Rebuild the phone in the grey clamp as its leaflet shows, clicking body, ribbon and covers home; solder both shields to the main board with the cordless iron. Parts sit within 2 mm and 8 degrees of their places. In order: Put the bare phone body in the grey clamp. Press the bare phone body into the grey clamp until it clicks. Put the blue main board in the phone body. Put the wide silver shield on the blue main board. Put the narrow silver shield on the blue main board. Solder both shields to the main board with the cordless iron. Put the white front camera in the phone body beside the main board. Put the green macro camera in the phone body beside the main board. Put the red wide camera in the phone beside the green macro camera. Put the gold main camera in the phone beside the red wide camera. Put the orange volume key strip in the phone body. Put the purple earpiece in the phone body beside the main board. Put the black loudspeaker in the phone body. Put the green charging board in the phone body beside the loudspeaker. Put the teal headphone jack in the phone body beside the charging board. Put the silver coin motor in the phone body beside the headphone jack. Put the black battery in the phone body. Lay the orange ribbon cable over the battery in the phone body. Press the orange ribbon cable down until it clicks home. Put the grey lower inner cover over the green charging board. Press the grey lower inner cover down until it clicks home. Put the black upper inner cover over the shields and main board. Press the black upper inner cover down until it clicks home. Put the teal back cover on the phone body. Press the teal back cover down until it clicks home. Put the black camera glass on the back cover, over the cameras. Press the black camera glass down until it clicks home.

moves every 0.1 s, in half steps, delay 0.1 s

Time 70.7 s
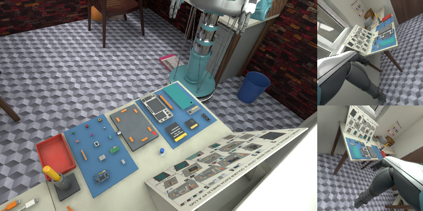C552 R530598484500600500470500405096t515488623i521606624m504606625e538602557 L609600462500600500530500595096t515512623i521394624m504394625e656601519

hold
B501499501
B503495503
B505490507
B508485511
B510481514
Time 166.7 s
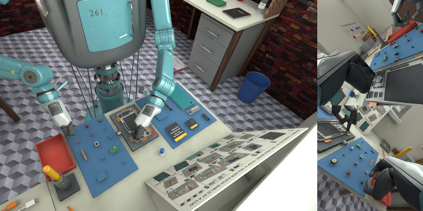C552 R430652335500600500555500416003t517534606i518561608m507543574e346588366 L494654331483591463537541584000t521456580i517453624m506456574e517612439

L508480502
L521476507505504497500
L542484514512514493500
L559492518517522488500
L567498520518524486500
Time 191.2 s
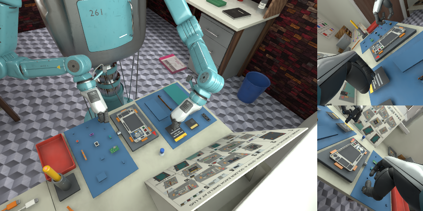C552 R456652350500600500553500415007t517531607i518562608m506543574e371609373 L531650344500600499575501566000t521456580i518454624m506456574e541594428

R480502505
R491500502
hold
hold
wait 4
R500514500498500500500
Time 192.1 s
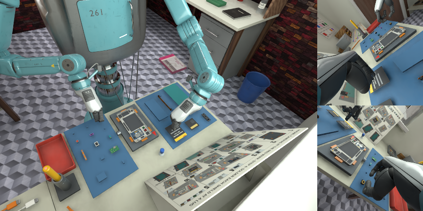C552 R452652351500600501553500415007t517531607i518562608m506543574e365607372 L531650344500600499575501566000t521456580i518454624m506456574e541594428

R499526498
R498532500
R500530500
R500524500
R500516500
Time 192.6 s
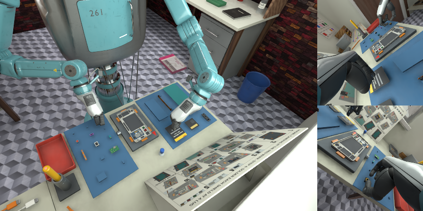C552 R452659351500600500553500415007t517531607i518562608m506543574e365607374 L531650344500600499575501566000t521456580i518454624m506456574e541594428

hold
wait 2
Rt500503500i500497500
Rt500505500i500495500
hold
Ri500495500
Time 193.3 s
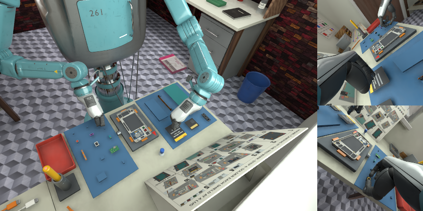C552 R452660351500600500553500415003t517533607i518560608m506543574e365607374 L531650344500600499575501566000t521456580i518454624m506456574e541594428

Rt500498500i500499500
Rt501500498i501497498m500501499
Rm500500497
Rt500502498i500497498
Ri500497499m500500497
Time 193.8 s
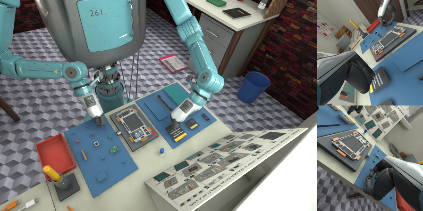C552 R452660351500600500553500415002t518534606i519558607m506543572e365607374 L531650344500600499575501566000t521456580i518454624m506456574e541594428

R500496500m500500497
R500490500m500500497
R500484500m500500497
R500480500
R500482498
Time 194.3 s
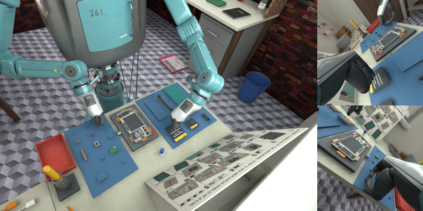C552 R452658351500600500553500415002t518534606i518558608m506543568e365607374 L531650344500600499575501566000t521456580i518454624m506456574e541594428

R500484498
R500490500
hold
hold
hold
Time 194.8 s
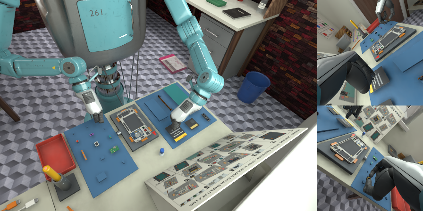C552 R452655351500600500553500415002t518534606i518558608m506543567e365607373 L531650344500600499575501566000t521456580i518454624m506456574e541594428

R509492498
R522484495
R544488488e546518487
R564496483
R579500480
R588500478
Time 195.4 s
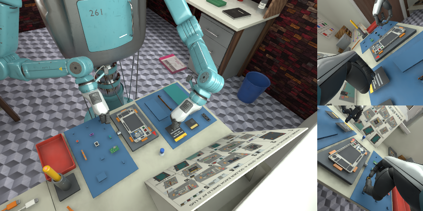C552 R461653349500600500553500415002t518534606i518558608m506543567e374610371 L531650344500600499575501566000t521456580i518454624m506456574e541594428

R592498475
R592500475
R590500477
R588500476500500500500e589496482
R581498479
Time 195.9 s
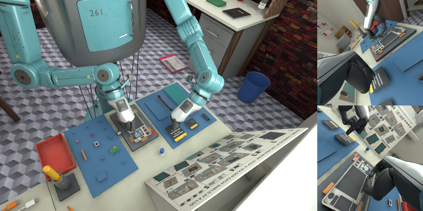C552 R485653342500600500553500415002t518534606i518558608m506543567e399615369 L531650344500600499575501566000t521456580i518454624m506456574e541594428

R570500482
R552508488
R535514490
R518518494
R507516498
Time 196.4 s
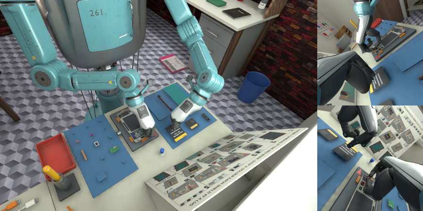C552 R502654338499600500553500415002t518534606i518558608m506543567e416613366 L531650344500600499575501566000t521456580i518454624m506456574e541594428

R502510500
hold
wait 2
R498500500
hold
hold
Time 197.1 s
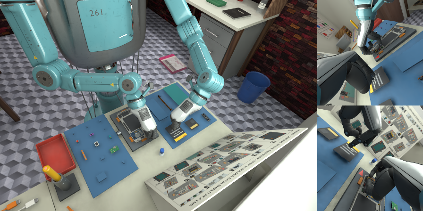C552 R503657338500600500553500415002t518534606i518558608m506543567e417613367 L531650344500600499575501566000t521456580i518454624m506456574e541594428

hold
R500502500500496500500
R500504502500494500500
hold
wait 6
Rt500501500i501498499
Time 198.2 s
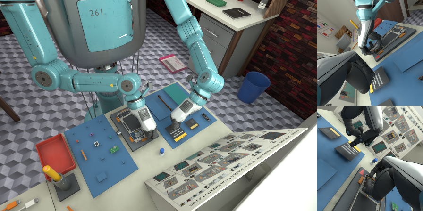C552 R503657338500600500555500417002t518534606i518558608m506543567e416613366 L531650344500600499575501566000t521456580i518454624m506456574e541594428

Rt499500500i500499500
Rt500499500i500501500
Rt500498500i499502500
Ri499503500
Rt500499500i499503500m500500502
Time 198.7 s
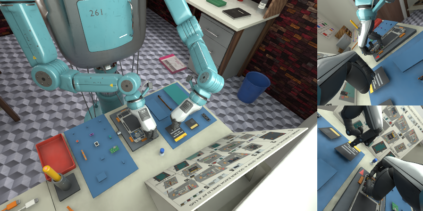C552 R503657338500600500555500417003t517533606i518559608m506543567e416613367 L531650344500600499575501566000t521456580i518454624m506456574e541594428

R498492500i500502500m500499504
R493480496m500498504
R472476487t500495500i499505499m500499503
R446484477500498500500t500490501i499511499m500500502
R426494466t499485501i498515500m500502503e426498476
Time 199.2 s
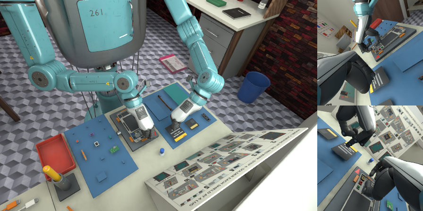C552 R499653336500600500555500417008t517530606i518564608m506542571e414613366 L531650344500600499575501566000t521456580i518454624m506456574e541594428

R415496459500498500500t497489501i498512500
R409498459t498493500i499507500m500501502
R407498459500498500500t500497500
R408498457500496500500
R408498457
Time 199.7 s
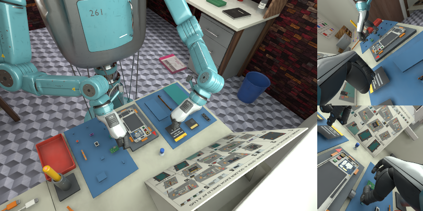C552 R475653325500600500557499418030t516516607i516578608m506543574e391611360 L531650344500600499575501566000t521456580i518454624m506456574e541594428

R411500460e414462479
R416502463502498500500e420458481
R426502466
R439502473
R452502478
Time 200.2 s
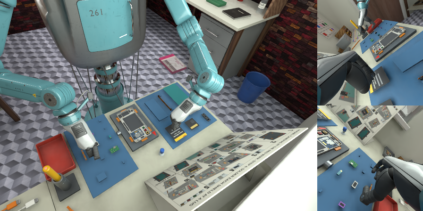C552 R453653316500600501559500419030t516516607i516578608m506543574e369601356 L531650344500600499575501566000t521456580i518454624m506456574e541594428

R467502484
R480502491
hold
hold
hold
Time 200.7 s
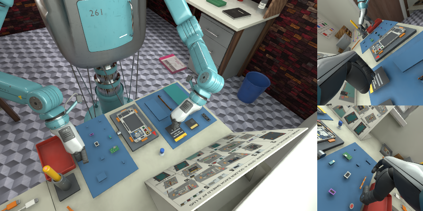C552 R447653313500600501559500419030t516516607i516578608m506543574e363597355 L531650344500600499575501566000t521456580i518454624m506456574e541594428

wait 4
L485500501495492503500
L467500498488484507500
L455500499483480512500
L449500500480476516500
L447500499480474516500
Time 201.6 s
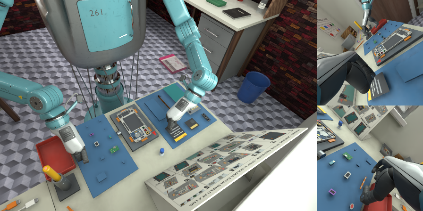C552 R447653313500600501559500419030t516516607i516578608m506543574e363597355 L525649344495600492568509573000t521456580i518454624m506456574e540599434

L445500499480474516500
L445500499480474516500
L444502501480476516500
L447504499481478512500
L451510496485482511500
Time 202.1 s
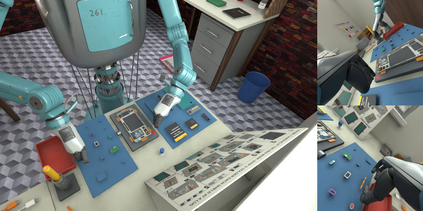C552 R447653313500600501559500419030t516516607i516578608m506543574e363597355 L510649343485595471546532583000t521456580i518454624m506456574e530609446

L463516493490488506500
L478520490
L491516494
L499510498
L503506497
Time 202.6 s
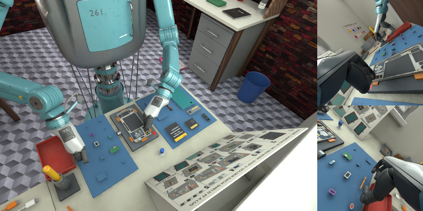C552 R447653313500600501559500419030t516516607i516578608m506543574e363597355 L502653341484591463537540584000t521456580i518454624m506456574e522613449

hold
L503500497
L503500497
L505502495
L505502495
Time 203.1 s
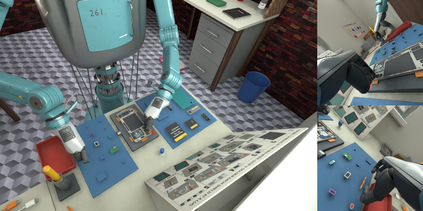C552 R447653313500600501559500419030t516516607i516578608m506543574e363597355 L503654340484591463537540584000t521456580i518454624m506456574e523613448

L503500497
L500498498i499498501
L506486501502502500500
L514474501505506497500
L532478504512514493500
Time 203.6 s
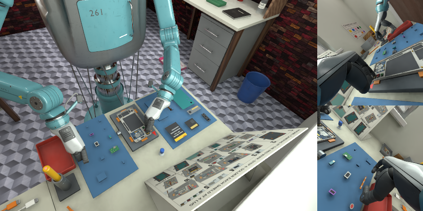C552 R447653313500600501559500419030t516516607i516578608m506543574e363597355 L504653340484592463537540584000t521456580i517452624m506456574e524613447

L546490505517522488500
L556498505520526484500
L556498507520528484500i500501500
L556498507522526485500
L556498507522526485500
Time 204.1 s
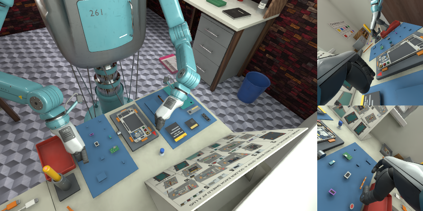C552 R447653313500600501559500419030t516516607i516578608m506543574e363597355 L516650342489597480557523579000t521456580i517451625m506456574e535605440

L552498506520526486500
L550498506520524486500
L540500506514516491500
L528498503507508496500
L514498501
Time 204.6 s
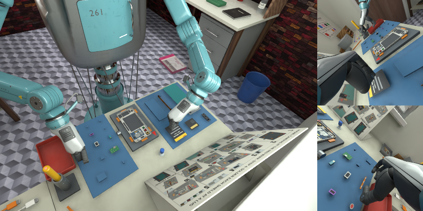C552 R447653313500600501559500419030t516516607i516578608m506543574e363597355 L530650344499600498574502567000t521456580i517453624m506456574e541595428

L504500501500502498500
hold
L500500500
hold
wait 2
R500512500498498501500
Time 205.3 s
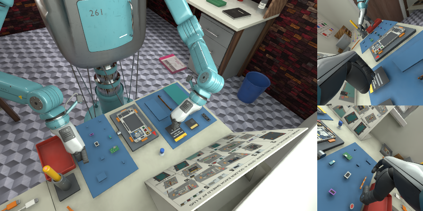C552 R447653313500600501559500419030t516516607i516578608m506543574e363597355 L531650344500600499575500566000t521456580i517453624m506456574e542594428

R500524502
R500530502
R500530500
R500524500
R500516500
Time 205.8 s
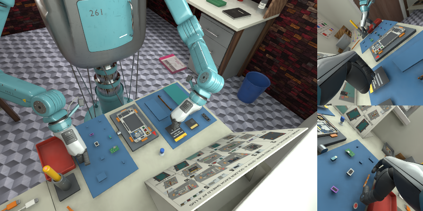C552 R447659313499600500560500420030t516516607i516578608m506543574e364599357 L531650344500600499575500566000t521456580i517453624m506456574e542594428

hold
hold
hold
Rt500502499i500497500
Rt500504499i500495500
Rt500505499
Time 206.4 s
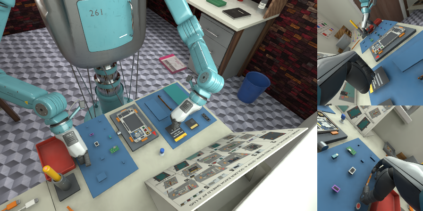C552 R447661313500600500560500420028t516516607i516577608m506543574e364599358 L531650344500600499575500566000t521456580i517453624m506456574e542594428

Rt501505500i501495500
Rt500501500i500499500
Rt500502499i500497499m500500498
Rm500500497
Rt500503499m500500497
Rm500500497
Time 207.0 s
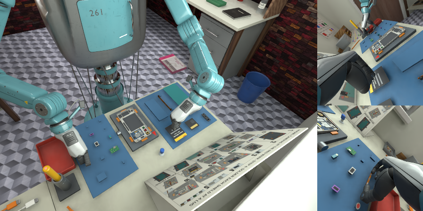C552 R447661313500600499560500420025t516519607i516574608m506543572e364599358 L531650344500600499575500566000t521456580i517453624m506456574e542594428

R500496500
R500490500m500500497
R500484500
R500482500
R500482500m500501498
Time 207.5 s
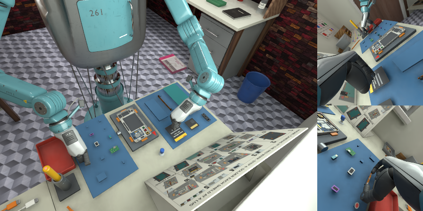C552 R447659313499600499560500420025t516519607i516574608m506543568e364599357 L531650344500600499575500566000t521456580i517453624m506456574e542594428

R500484500
R500490500
R500496500
hold
hold
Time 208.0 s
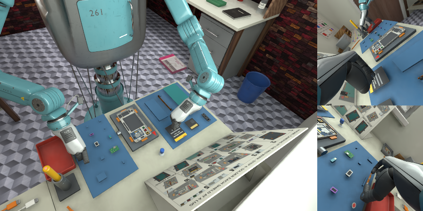C552 R447656313500600500560500420025t516519607i516574608m506544566e363598356 L531650344500600499575500566000t521456580i517453624m506456574e542594428

R509490506
R519482517
R537486534
R552496548
R566500559500502500500
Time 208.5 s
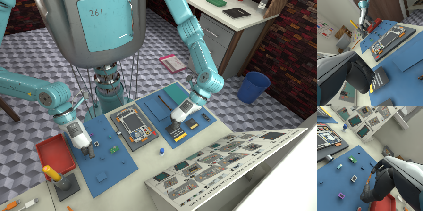C552 R452653318500600499560500420025t516519607i516574608m506544566e366600357 L531650344500600499575500566000t521456580i517453624m506456574e542594428

R572500567e562542523
R576500570
R574500567500500498500
R567500562
R559500555
